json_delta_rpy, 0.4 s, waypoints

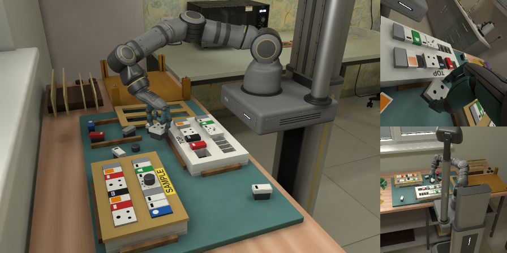R 482 137 889, 0 0 -100, -63 77 0, 24, tips 13 14 104, 12 64 105, 5 37 54. Base. Camera 681 949 1321, -30 -83 -46, -94 34 0

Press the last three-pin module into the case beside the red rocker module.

{"arm": {"position": {"x": -10.5, "y": 16.6, "z": 19.9}, "rotation": {"roll": 0.1, "pitch": -0.2, "yaw": -21.8}, "grip": 0.11, "thumb": {"thumb_x": 1.0, "thumb_y": 16.4, "thumb_z": -2.9}, "index": {"index_x": 2.2, "index_y": -16.1, "index_z": -2.9}, "middle": {"middle_x": 0.0, "middle_y": 0.0, "middle_z": -0.1}}, "base": {"forward": 0.0, "left": -0.1, "turn_left": 0.0}}
